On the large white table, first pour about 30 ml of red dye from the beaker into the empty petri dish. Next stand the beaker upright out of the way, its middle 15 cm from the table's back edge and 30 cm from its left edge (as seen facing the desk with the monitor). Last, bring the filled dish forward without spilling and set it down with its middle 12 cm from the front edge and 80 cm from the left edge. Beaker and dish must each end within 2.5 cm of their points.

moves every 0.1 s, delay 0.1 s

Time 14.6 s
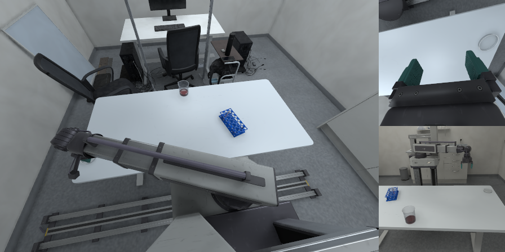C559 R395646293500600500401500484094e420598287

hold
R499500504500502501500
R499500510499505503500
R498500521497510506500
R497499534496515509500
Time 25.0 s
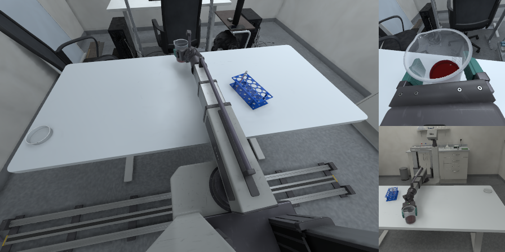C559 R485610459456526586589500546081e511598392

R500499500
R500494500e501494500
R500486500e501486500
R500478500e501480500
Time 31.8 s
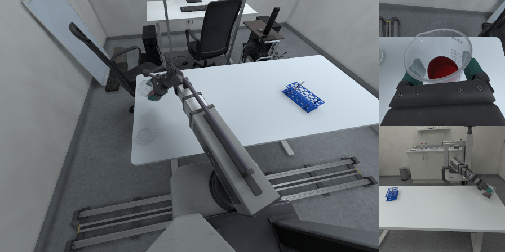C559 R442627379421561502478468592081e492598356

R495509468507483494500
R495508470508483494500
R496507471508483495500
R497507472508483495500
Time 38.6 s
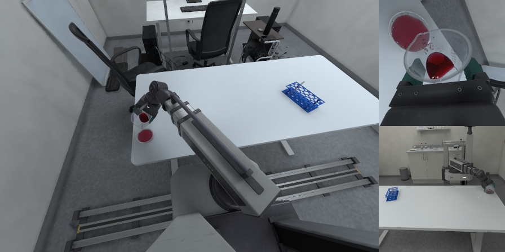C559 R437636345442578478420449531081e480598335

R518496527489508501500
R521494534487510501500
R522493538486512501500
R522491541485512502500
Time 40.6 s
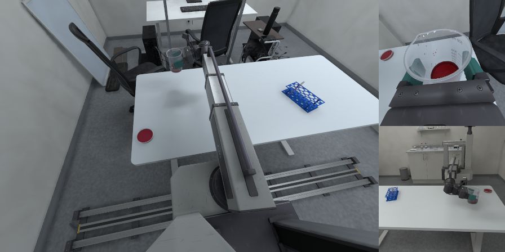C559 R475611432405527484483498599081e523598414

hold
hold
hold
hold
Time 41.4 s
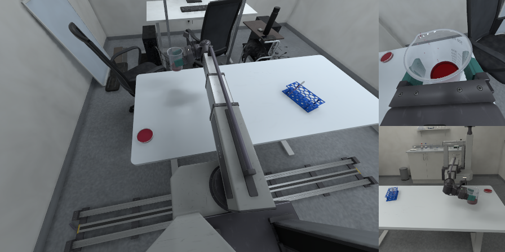C559 R476610434405526485484499599081e524597416

R500524500e499521500
R500529500e499523500
R500528500e499523500
R500526500e499522500
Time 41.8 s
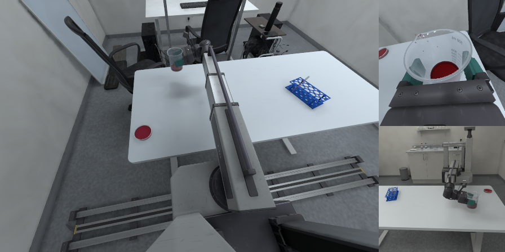C559 R476611434405527485484500599081e524598416

R500526500e500523500
R500525500e500522500
R500526500e500522500
R500525500e500523500
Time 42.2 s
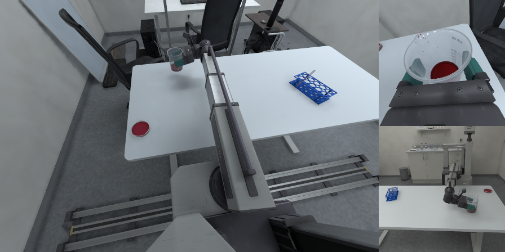C559 R476611434405528485484499599081e524596416

R500524500e500523500
R500521500e500522500
R500515500e501518500
R500507500e500509500
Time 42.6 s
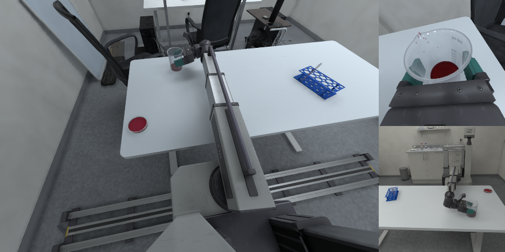C559 R476611434405526485484499599081e524596416

hold
hold
R500502500500500499513
hold
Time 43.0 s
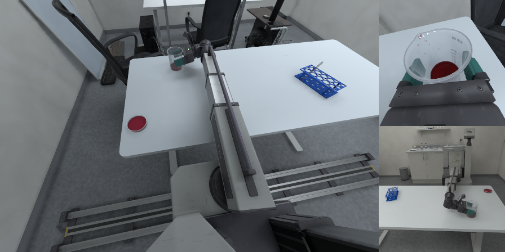C559 R476610434404525485484499599081e524598416

hold
hold
hold
hold
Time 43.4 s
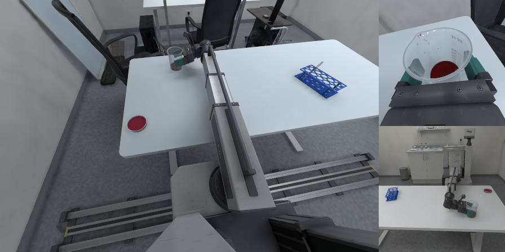C559 R476610434405526485484500599091e524598416

R501500500500500500500
R504500501
R510500501
R518500503
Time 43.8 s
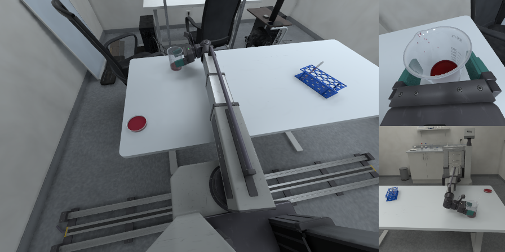C559 R477610434405526485484500599094e525598416

R524500504
R526500504
R525500504
R520500503
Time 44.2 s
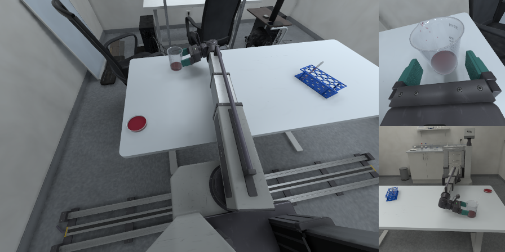C559 R486610435405526485484499599094e533598417

R514500502
R507500501
hold
hold
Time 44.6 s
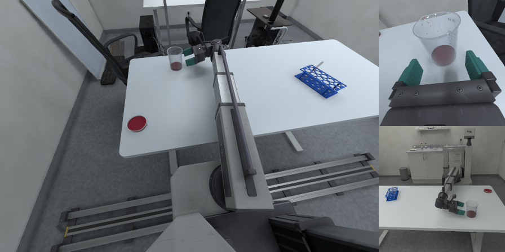C559 R492610436405526485484500599094e538598418

hold
R499496500e499496500
R500489500e500489500
R500481500e500482500
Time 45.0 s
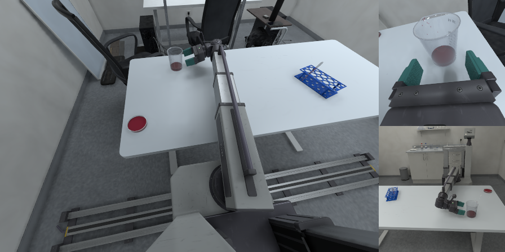C559 R492610436405526485484500599094e538598418

R500475500e500478500
R500470500e501477500
R500471500e501477500
R500474500e500478500
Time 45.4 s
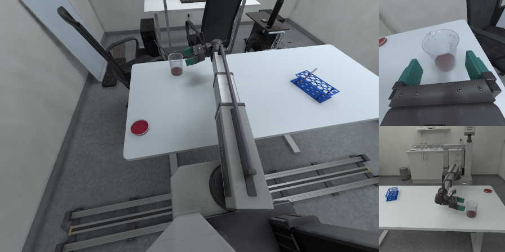C559 R492609436404524485484500599094e538599418

R500474500e500477500
R500474500e500477500
R500474500e500478500
R500477500e500478500
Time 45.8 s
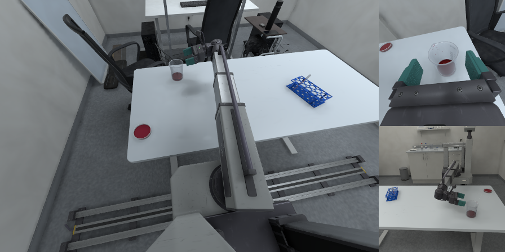C559 R492609436404524485484500599094e538599418

R500482500e499478500
R500490500e499487500
hold
hold
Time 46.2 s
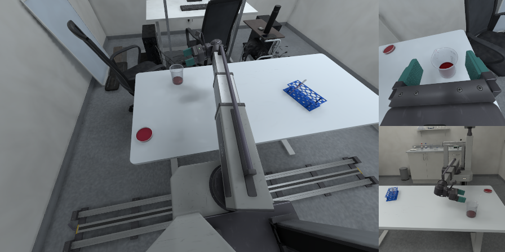C559 R492610436405526485484500599094e538598418

hold
hold
R495500495500501500500
R489500488
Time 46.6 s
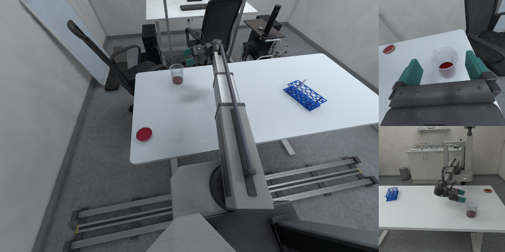C559 R492610436405526485484500599094e538598418

R480500477500503499500
R474502469500504499500
R469503462500505498500
R466505459500505497500
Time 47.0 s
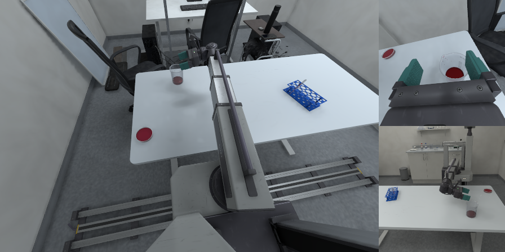C559 R483611426404527489489500599094e532597408

R465506457500506496500
R466508456500506495500
R467510456500506493500
R468512457500505492500
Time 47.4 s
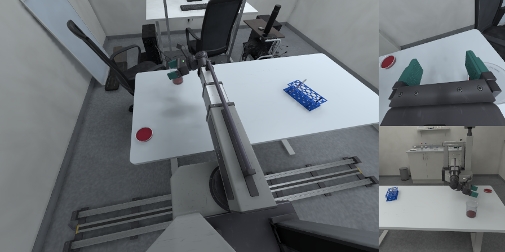C559 R468614407406533497497500600094e519598386

R469514456500505491500
R470515455500506490500
R473516455500506489500
R474517454499505488500
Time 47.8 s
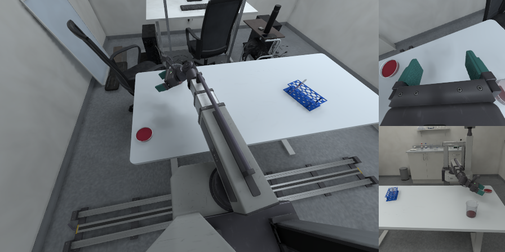C559 R456619391410543504505500600094e507598365

R475519454499505487500
R477520453498506485500
R480521452498506484500
R482521451498505484500
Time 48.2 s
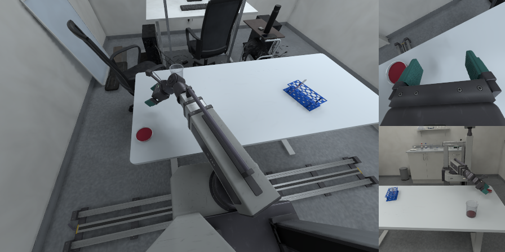C559 R444628369422562511514500599094e495598344

R484522450497505483500
R487521450496505482500
R490519449495505482500
R493518450495505482500
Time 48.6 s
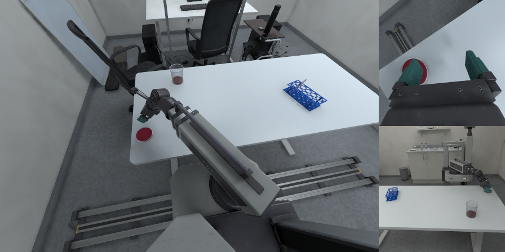C559 R438637347441580513522500598094e484598324

R496515454495504483500
R497512460495504485500
R499509470496503488500
R500505481497501492500
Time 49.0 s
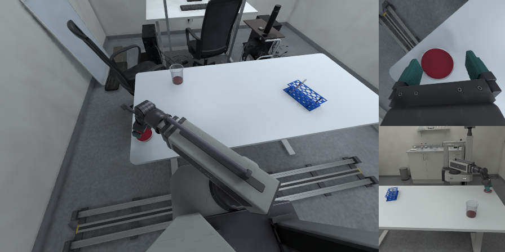C559 R436642329462592512529500596094e476598309

R500502491498500496500
hold
hold
hold
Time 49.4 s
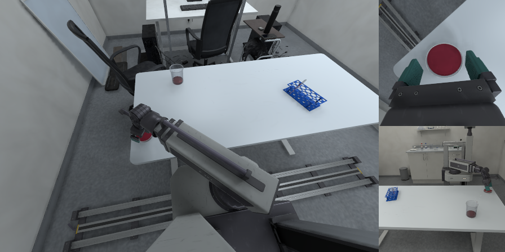C559 R436643325467594510529500596094e473598306

hold
hold
hold
hold
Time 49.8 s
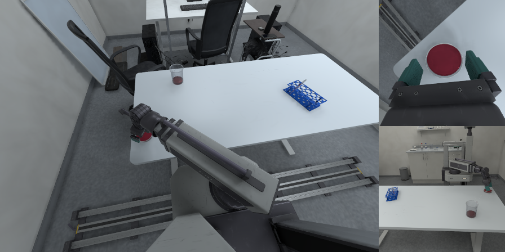C559 R436643325467594510529500596094e473598306

R501500501
R502500501
hold
R501500500
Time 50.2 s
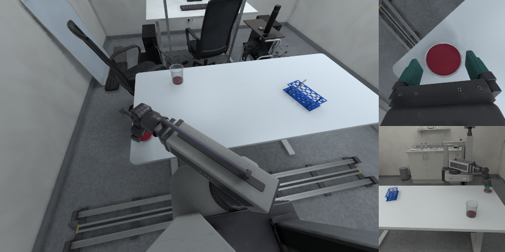C559 R437643326467594510529500596094e473598306

hold
hold
hold
hold
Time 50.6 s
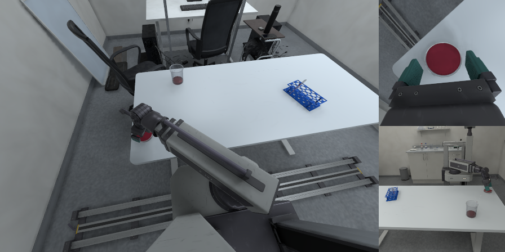C559 R437643326467594510529500596094e473598306

hold
R500503500
R500509500e500509500
R500515500e500515500
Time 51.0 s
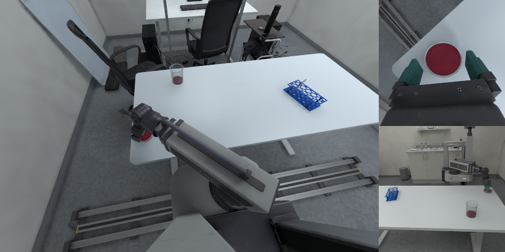C559 R437643326467594510529500596094e473597306

R500517500e500517500
R500512500e500512500
hold
hold
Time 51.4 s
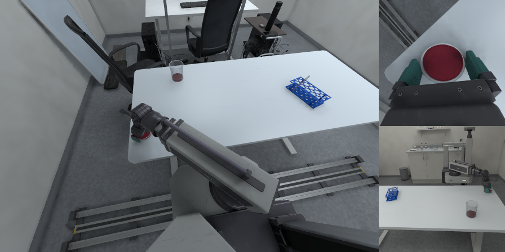C559 R437643326467594510529500596094e473597306

hold
hold
R500500500500500500497
hold
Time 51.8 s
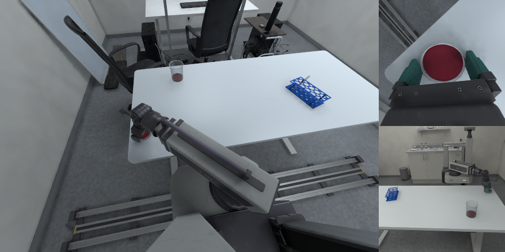C559 R437643326467594510529500596094e473598306

hold
hold
R500500500500500500497
hold
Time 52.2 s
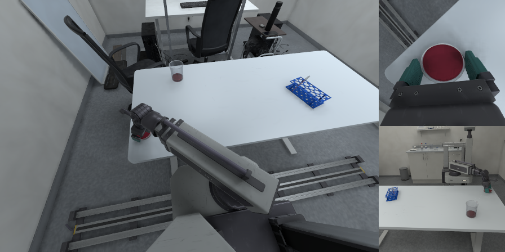C559 R437643326467594510529500596091e473598306

R500500500500500500497
hold
hold
hold
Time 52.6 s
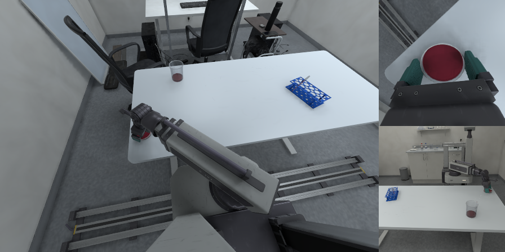C559 R437643326467594510529500596089e473598306

R500498500
R500493500e500493500
R500486500e500487500
R500484500e500485500
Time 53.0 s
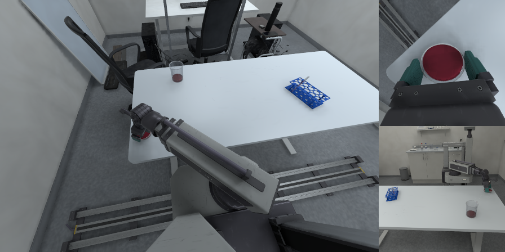C559 R437643326467594510529500596089e473598306

R500489500e500489500
hold
hold
hold
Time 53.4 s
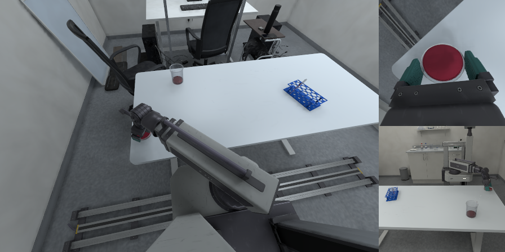C559 R437643326467594510529500596089e473598306

hold
hold
R501500501
R502500503500501500500
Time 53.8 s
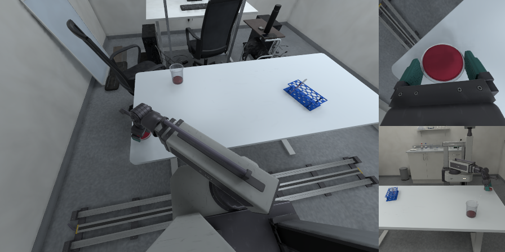C559 R437643326467594510529500596089e473598306

R503500505500502500500
R504500507500502500500
R507500510500503500500
R509500513500504500500
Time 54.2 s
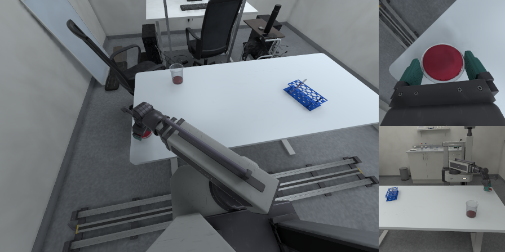C559 R439643328468594511532500595089e474598307

R512500516500505500500
R514500518500505500500
R517500522500506500500
R520500525500508500500
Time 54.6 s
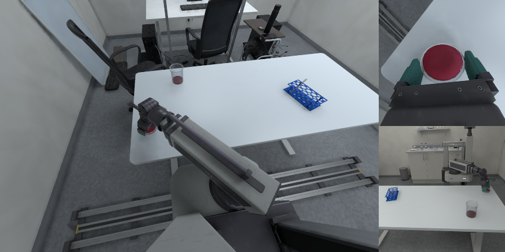C559 R444643335468594513538501592089e478598312

R524500527500509500500
R527500528501509500500
R530500530501510499500
R533501531500511499500
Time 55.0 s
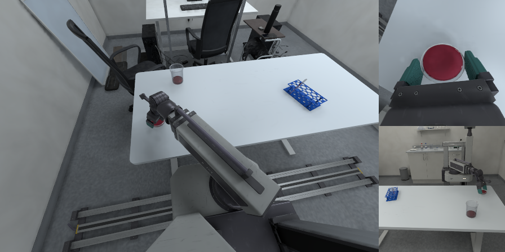C559 R454643347470594517550501587089e485598319

R536500531500512500500
R538500530501512500500
R540500528501512499500
R542501527500512499500
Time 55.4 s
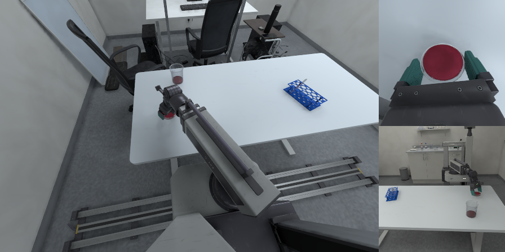C559 R470643360473594522564501577089e495598327

R543500526500512499500
R544500524501512500500
R545500521501513500500
R546500520500513499500
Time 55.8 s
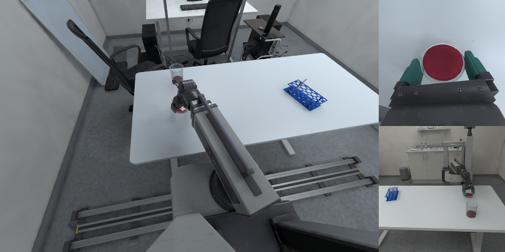C559 R488643370477594526576501565089e507598334

R547501518500512499500
R548500516500512499500
R548500513500512499500
R548500511500512499500
